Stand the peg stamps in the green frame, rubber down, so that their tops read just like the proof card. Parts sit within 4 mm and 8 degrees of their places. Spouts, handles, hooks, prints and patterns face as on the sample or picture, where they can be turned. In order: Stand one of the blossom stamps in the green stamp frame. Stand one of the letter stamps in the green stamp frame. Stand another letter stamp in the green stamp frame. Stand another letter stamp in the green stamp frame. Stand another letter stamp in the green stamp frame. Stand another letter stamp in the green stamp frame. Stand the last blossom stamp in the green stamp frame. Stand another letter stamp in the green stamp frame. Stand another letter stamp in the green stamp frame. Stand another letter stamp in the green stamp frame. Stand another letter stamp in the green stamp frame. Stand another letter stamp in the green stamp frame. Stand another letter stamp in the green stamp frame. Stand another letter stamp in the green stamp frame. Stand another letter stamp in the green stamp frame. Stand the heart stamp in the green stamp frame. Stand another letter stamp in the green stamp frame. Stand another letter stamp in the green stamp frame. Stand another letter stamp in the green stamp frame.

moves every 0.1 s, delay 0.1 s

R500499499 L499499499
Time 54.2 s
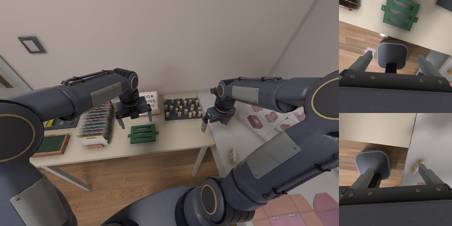C550 R553640348500600500594500534110e567536285 L464629345500600500594500534110e439541276

B505499503
B517498511
B533496521
B546494529
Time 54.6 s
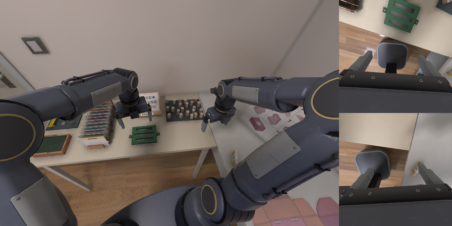C550 R553640348500600500594500534110e566537286 L464629345500600500594500534110e438542278

B553493533
B555493534
L500500499 B548495530
B538496524
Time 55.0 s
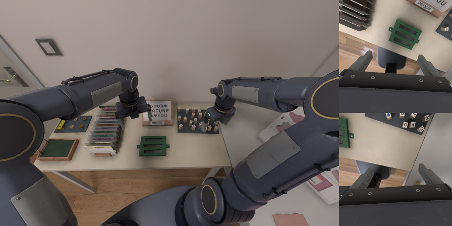C550 R553640347500600499594500534110e567537284 L464629344500600499594500534110e439542275

B524497516
hold
hold
hold
